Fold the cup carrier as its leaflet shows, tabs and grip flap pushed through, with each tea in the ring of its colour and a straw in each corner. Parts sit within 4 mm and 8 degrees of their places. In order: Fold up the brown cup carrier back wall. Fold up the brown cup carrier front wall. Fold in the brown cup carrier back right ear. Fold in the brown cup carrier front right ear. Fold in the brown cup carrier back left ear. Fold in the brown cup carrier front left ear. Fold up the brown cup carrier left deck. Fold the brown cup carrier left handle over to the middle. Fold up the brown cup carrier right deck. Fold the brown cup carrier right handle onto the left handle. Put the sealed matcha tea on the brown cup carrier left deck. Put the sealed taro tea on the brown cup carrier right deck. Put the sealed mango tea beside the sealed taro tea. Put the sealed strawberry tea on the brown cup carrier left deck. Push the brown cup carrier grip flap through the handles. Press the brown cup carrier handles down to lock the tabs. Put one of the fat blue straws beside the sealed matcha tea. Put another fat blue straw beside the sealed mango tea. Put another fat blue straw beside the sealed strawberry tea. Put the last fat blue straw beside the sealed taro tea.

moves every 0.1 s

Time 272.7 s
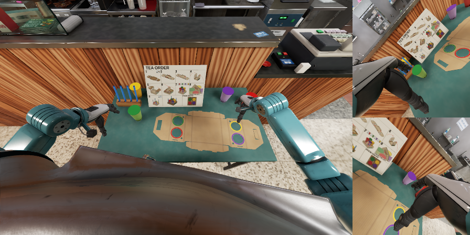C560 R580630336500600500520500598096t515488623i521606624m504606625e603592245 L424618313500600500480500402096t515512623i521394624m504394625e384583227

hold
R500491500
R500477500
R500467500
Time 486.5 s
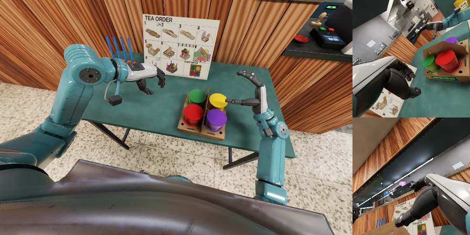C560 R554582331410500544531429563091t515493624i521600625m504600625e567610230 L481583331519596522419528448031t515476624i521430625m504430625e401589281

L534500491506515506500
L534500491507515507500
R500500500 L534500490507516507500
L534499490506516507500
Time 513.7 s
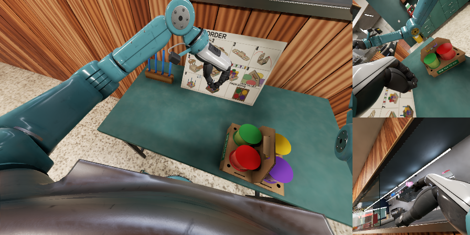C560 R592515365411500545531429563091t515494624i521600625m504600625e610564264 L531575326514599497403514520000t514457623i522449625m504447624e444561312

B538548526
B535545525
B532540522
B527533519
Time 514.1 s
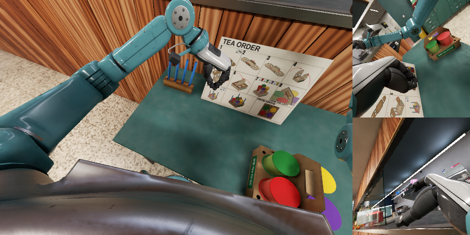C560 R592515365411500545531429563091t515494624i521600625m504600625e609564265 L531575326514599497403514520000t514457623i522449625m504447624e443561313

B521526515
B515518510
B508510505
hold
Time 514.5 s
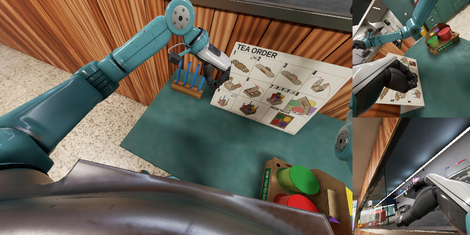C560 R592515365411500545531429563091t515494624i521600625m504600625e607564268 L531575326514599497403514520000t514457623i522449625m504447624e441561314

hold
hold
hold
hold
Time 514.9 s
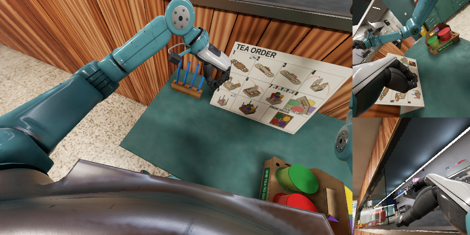C560 R592515365411500545531429563091t515494624i521600625m504600625e607564268 L531575326514599497403514520000t514457623i522449625m504447624e441561314

hold
hold
Lt501499500i500499501m500500501
Lt500510502i501487503m500493502
Lt499525504i503467503m500478505
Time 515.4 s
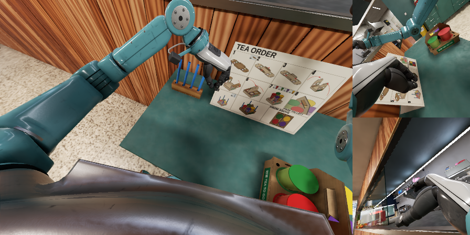C560 R592515365411500545531429563091t515494624i521600625m504600625e607564268 L531575326514599497403514520005t514462625i522442628m504443626e441561314

Lt501539503i502455499m501464504
Lt502540499m502457499
Lt502531496
Lt500519495i500487496
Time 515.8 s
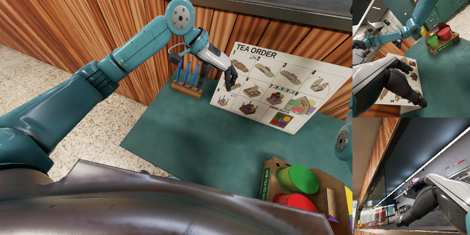C560 R592515365411500545531429563091t515494624i521600625m504600625e607564268 L531575326514599497403514520092t515506625i524401627m506398627e441561314

Lt500509498m501494498
Li500494498
hold
L498500503500497500500t500491501i500503500m500504500
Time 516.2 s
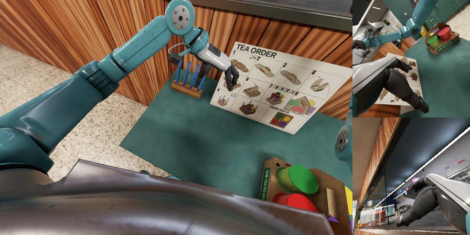C560 R592515365411500545531429563091t515494624i521600625m504600625e607564268 L531575326514599497403514520096t515511623i524397625m507394625e441561314

L493501512499490501500t500486501i500509500m500510500
L489502520499483501500t500485501i500510500m500512500
L488502522499480501500t500488500m500512500
L488502522499480501500t500488500i500508499m500512500
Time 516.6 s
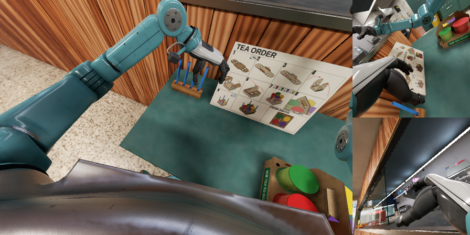C560 R592515365411500545531429563091t515494624i521600625m504600625e607564268 L527576334513599499401513495071t515494624i524408626m506409625e436561314

L489502521499481502500t500487500i500510500m500512500
L489502521499481502500t500487500i500511500m500512500
L489501520499481501500t500490500i500512500m500512500
L489502520499480501500t500491500i500512500m500512500
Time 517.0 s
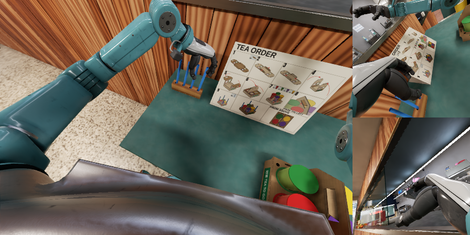C560 R592515365411500545531429563091t515494624i521600625m504600625e607564268 L522576343511599500406510467041t515480624i524423626m506424626e432560314

L489502520499480502500t500493500i500512500m500511500
L489502520500480502500t500495499i500503499m500504499
L489502520500481502500t500501500i500502500m500501500
L489501519499481501500t500500499i500502500m500501500
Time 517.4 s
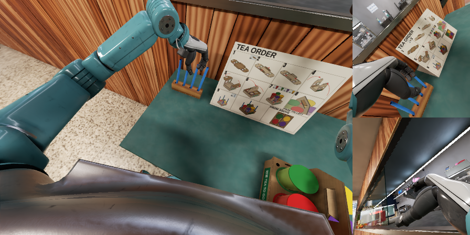C560 R592515365411500545531429563091t515494624i521600625m504600625e607564268 L517577352508600502419507441030t515475624i524430625m506431625e431560314

L490501520499480501500t501487497i499509499m500508498
L490502520499480502500t500498500i500502500m500502500
L490502519499481502500t501492499i500504499m500504499
L489501520499481501500t499506502i501497501m500497501
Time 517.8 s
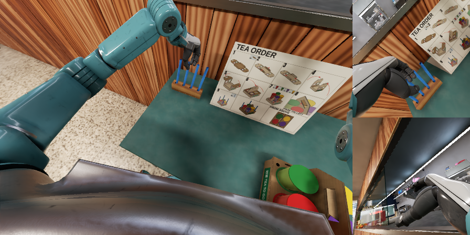C560 R592515365411500545532429563091t515494624i521600625m504600625e607564268 L512578360505600501440504420018t516468623i523435625m506435624e432558315

L489501520500481501500
L490502520500480502500
L490502520499480502500t500502500
L489502521499481502500
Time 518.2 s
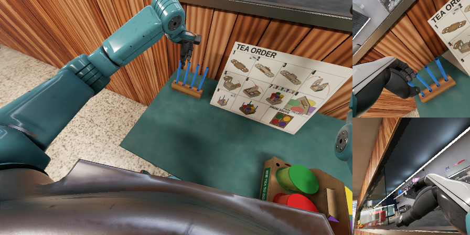C560 R592515365411500545532429563091t515494624i521600625m504600625e607564268 L508579369503600501465502406026t515474624i524433626m506433625e435557316

L488502521499481502500
L488502522499480502500
L488502523499480501500
L490501519500484501500e510490502
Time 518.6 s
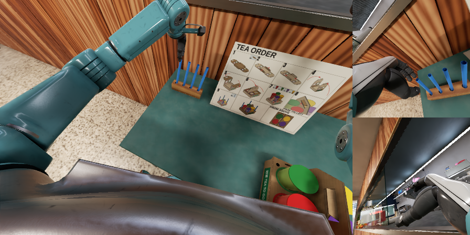C560 R592515365411500545532429563091t515494624i521600625m504600625e607564268 L502580379501600500493500400026t515474624i524433626m506433625e441554316

L494501510500491501500
L498500503
hold
hold
hold
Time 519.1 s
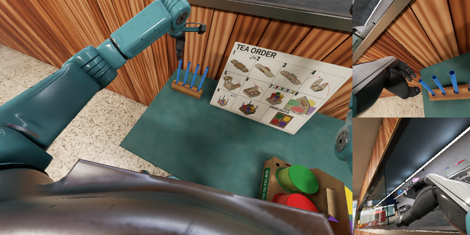C560 R592515365411500545532429563091t515494624i521600625m504600625e607564268 L502580380500600500498500400026t515474624i524433626m506433625e442552317

L506506505498501507500
L512513508496500512500
L510515506497500510500
L503515502499500505500
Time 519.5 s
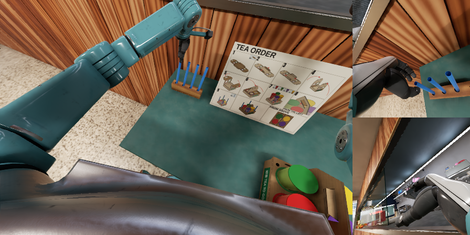C560 R592515365411500545532429563091t515494624i521600625m504600625e607564268 L504585382487599495498495400026t515474624i524433626m506433625e451549316

L498515500500500502500
L498514499
L499509500
L500503500
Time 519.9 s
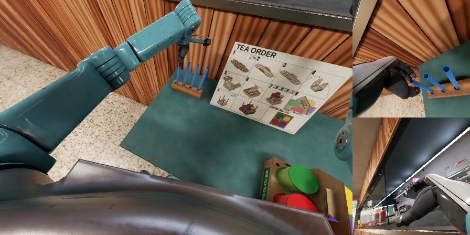C560 R592515365411500545531429563091t515494624i521600625m504600625e607564268 L504590382486599496498495400026t515474624i524433626m506433625e452552316

hold
hold
Lt500494500i500507499m500505500
Lt500490500m500510500
Lt500495500i500506500m500505500
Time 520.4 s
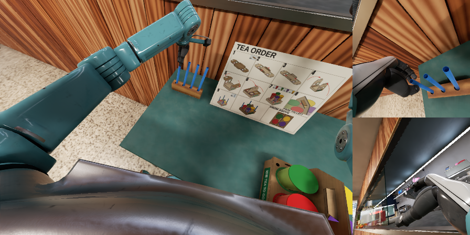C560 R592515365411500545531429563091t515494624i521600625m504600625e607564268 L504590382486599496498495400013t515467624i524439625m507439625e452552316

Lt500496500i500504500m500505500
Li500502500m500501500
Lt501492498i499503499m500505499
Lt500499500i500502500m500502500
